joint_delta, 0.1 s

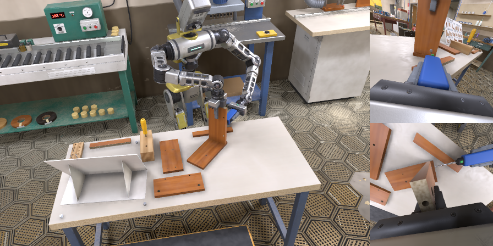R joints 96 25 -101 80 97 -82 30, 512 -109 198, 1 0 -100, -41 91 0, 16. L joints 27 44 -71 91 4 25 -145, 412 42 55, 40 -91 -10, -92 -40 -1, 42. Torso joints 462. Base. Camera 1621 -845 1194, -71 34 -62, 48 88 -7

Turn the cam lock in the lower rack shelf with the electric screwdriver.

R488500495501491512503484 L511473496484494487506490 B500500500
